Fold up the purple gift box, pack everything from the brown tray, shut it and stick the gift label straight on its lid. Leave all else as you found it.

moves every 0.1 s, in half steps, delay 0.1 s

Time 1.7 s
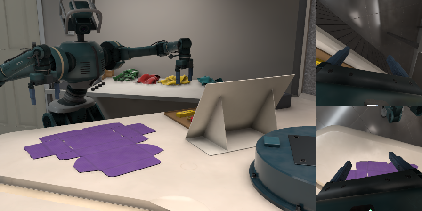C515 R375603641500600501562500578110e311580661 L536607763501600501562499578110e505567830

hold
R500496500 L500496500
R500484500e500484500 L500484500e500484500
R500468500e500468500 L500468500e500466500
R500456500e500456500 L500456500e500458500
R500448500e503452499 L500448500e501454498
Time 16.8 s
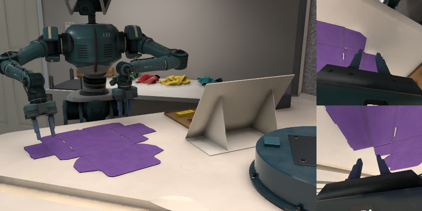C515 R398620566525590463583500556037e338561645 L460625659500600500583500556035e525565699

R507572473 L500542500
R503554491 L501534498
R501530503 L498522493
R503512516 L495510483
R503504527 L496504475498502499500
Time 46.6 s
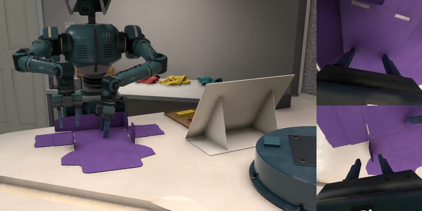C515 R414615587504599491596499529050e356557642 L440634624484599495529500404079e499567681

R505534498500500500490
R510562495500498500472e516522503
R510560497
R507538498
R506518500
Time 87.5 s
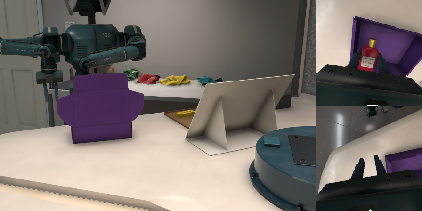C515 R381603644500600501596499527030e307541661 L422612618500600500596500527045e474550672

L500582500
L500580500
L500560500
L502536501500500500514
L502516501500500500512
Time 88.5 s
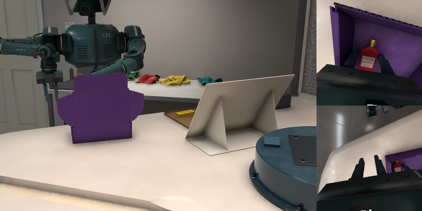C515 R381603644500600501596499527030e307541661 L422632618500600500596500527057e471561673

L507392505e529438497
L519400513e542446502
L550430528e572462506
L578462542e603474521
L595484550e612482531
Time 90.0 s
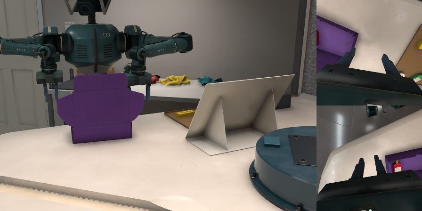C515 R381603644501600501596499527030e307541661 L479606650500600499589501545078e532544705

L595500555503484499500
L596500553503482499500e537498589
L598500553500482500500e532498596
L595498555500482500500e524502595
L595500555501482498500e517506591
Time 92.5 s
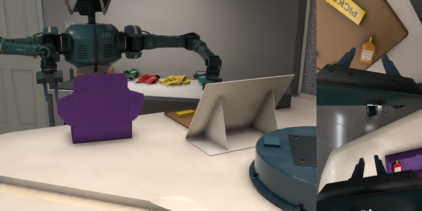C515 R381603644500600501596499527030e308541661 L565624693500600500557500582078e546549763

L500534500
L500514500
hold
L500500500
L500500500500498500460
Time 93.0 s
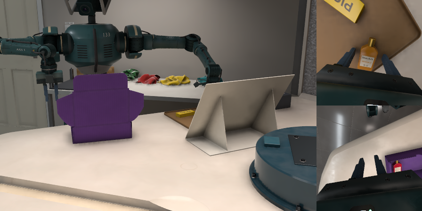C515 R381603644500600501596499527030e307541661 L566633693500600500557500582078e546550760

L500500500500498500460
L500500500500500500460
L500500500500500500460
L500500500500500500460
L500500500500500500460
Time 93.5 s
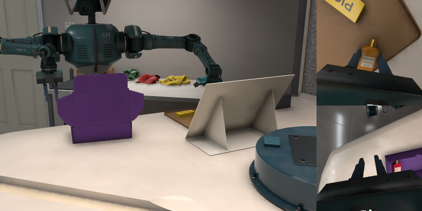C515 R381603644500600501596499527030e307541661 L566633693500600500556500583046e546550760

L500500500500500500490
L500500500500500500490
L500500500500500500490
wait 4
L500454500
L494410498
L478398490500506500500
L459414479500510500500
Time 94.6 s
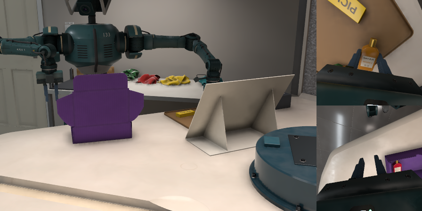C515 R381603644500600501596499527030e308541661 L565623692500600500556500583045e546549763

L434446464500514500500
L417476454500518500500
Re499500502 L408494449502520501500e506494453
L406500448502518501500e507492445
L406500448500518500500e505494443
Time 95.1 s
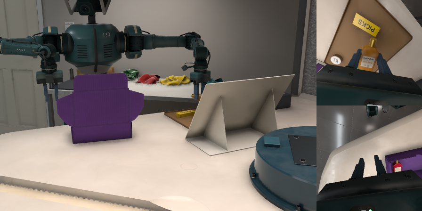C515 R381603644500600501596499527030e307541661 L547610683500600500567500574045e546548758

L405502450499518502500e501498437
Re500502500 L408500449499518502500e497494431
L406500448500518500500e492492425
L406500448500518500500
L405500450500520500500
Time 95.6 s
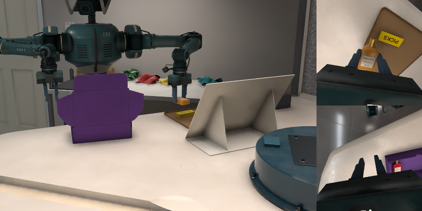C515 R381603644500600501596499527030e308541661 L521610668500600500579500562045e546546739

L407500451499520502500
L408500449499518502500
L406500448500518500500
L405502450498518499500e459496418
L407500451497518501500e452496420
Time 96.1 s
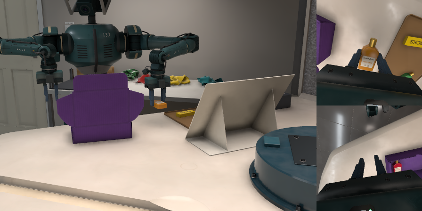C515 R381603644500600501596499527030e307542661 L495611654500600501589499546045e539546715

L408500449499518502500e445496421
Re497494501 L406502448500520500500
L408500449500518500500
L407500451500512500500
L407500451497506501500
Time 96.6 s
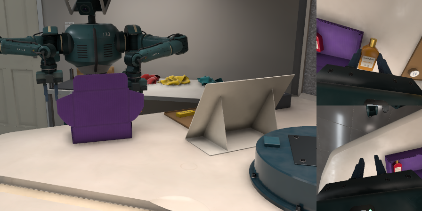C515 R381603644500600501596499527030e308541661 L470611640500600501595499530045e522545693

L406500448497502501500
L406500448
L407500451
L415500453
L447500471e440496477
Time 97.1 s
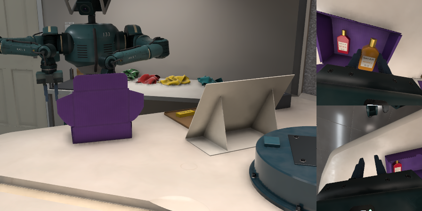C515 R381603644500600501596499527030e308541661 L444611627500600500596500528045e499548678

L482500490e480492495
Le502498501
hold
L502506501
L501534498
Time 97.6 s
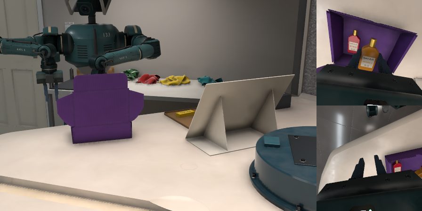C515 R381603644500600501596499527030e308541661 L437611623500600500596500528045e491548675

L503566499
L502582501
L500580500
L500558500
L500536500500500500515
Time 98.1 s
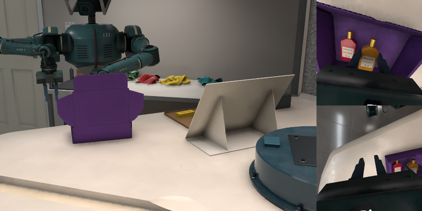C515 R381603644500600501596499527030e308541661 L437628623500600500596500528045e489557675

L500516500500500500512
hold
hold
L500492500
L500454500e509468499
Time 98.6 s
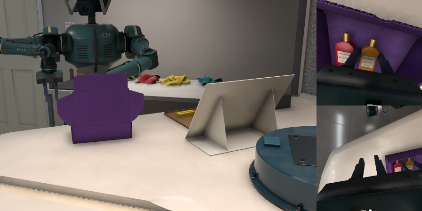C515 R381603644500600501596499527030e307541661 L437632623500600500596500528057e488560676

L502412501e512446496
L508394503e521442501
L518402509e528448504
L548430519e555462519
L577460529e576472531
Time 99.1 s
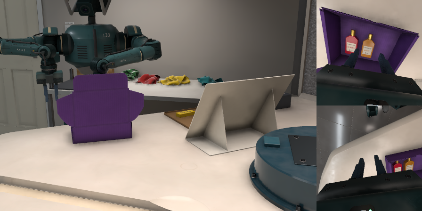C515 R381603644500600501596499527030e307541661 L439612624500600500596500528057e493548676

L596484536
L599496537500502500521
L599502537
L599502537500504500500
L599502537501508498500
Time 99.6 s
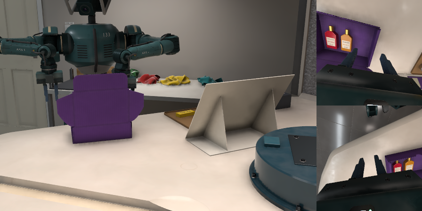C515 R381603644501600501596499527030e307541661 L464606633500600499596500527071e516545688

L599502537503508499500e564496565
L599502537502508501500e559494567
L600500535500508500500e553500567
L601500531501508498500e543498564
Re500500500 L603500526501508498500
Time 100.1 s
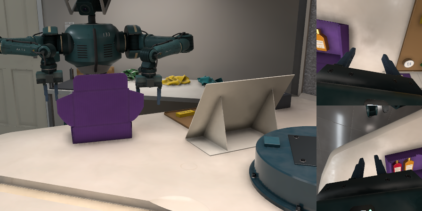C515 R381603644501600501596499527030e307541661 L491606643500600499598500520078e533545706

L605496522500506500500
L605496520500506500500
L605500522500508500500
L603498519501508498500
L603498519501508498500
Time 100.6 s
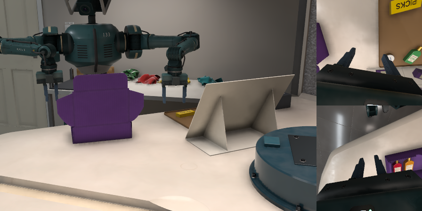C515 R381603644500600501596499527030e308541661 L520606649500600499599501512078e542545722

L603498519500508500500
L605498520500508500500
L605498520501506498500
L603498519501506498500
L603498519498508499500e501494504
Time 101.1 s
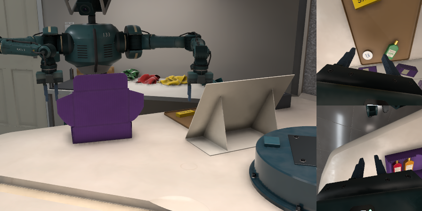C515 R381603644500600501596499527030e308541661 L549605655500600500600500505078e544546730

L605498520498508499500
L598496517499508497500
L557500512
L518500502
hold
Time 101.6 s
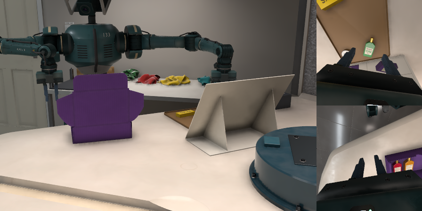C515 R381603644500600501596499527030e308541661 L573605660500600500600500499078e544546729

hold
L500500500500500500500
L500500500
hold
hold
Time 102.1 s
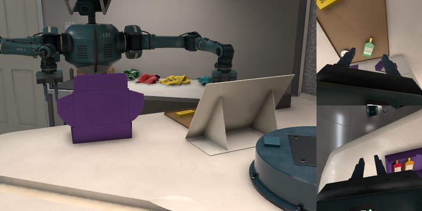C515 R381603644500600501596499527030e308541661 L574605659500600500600500499078e544546729

L501532490
L504562482
L504576482
L503574484
L504574489
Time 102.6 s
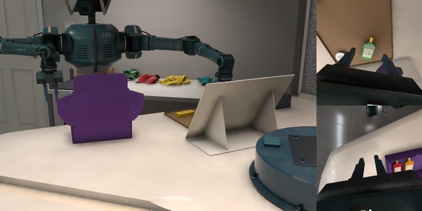C515 R381603644500600501596499527030e308541661 L574618656500600500600500499078e543550725

L503572492
L501554496
L500534500
L500516500
hold
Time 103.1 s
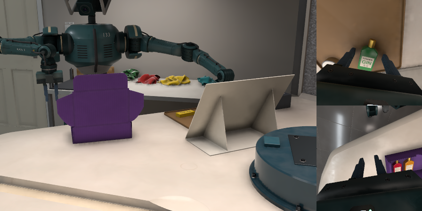C515 R381603644500600501596499527030e308541661 L574632655500600500600500499078e540558719

hold
L500498500500500500460
L500498500500500500460
L500500500500500500460
L500500500500500500460
L499500502500500500460
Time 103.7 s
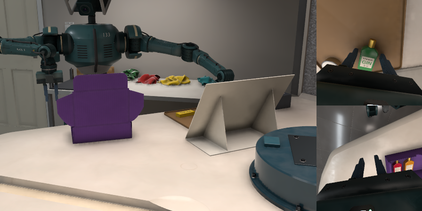C515 R381603644500600501596499527030e308541661 L574632655500600500600500499059e540558719

L499500502500500500460
L502500501500500500490
L500500500500500500490
L500500500500500500490
L500500500e500490494
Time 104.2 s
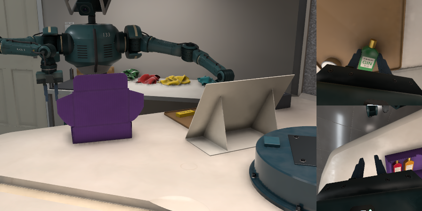C515 R381603644500600501596499527030e308541661 L574632655500600500600500499045e540558719

Le500490494
hold
hold
hold
hold
L500454500
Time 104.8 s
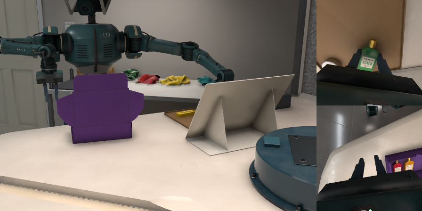C515 R381603644500600501596499527030e308541661 L574632655500600500600500499045e540557719

L494410498
L475396498500496500500
L451412494502494501500
L424442488502492501500
L403472487500492500500
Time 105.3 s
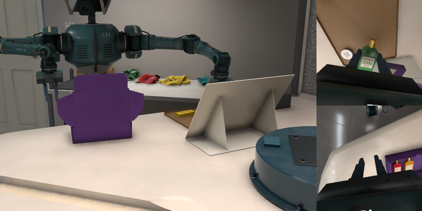C515 R381603644500600501596499527030e308541661 L567611654500600500600500502045e542549724

L392488488499492502500
Re500502500 L392494488501490503500e499490497
L391498485501490503500
L390496482500492500500
L391496485500492500500
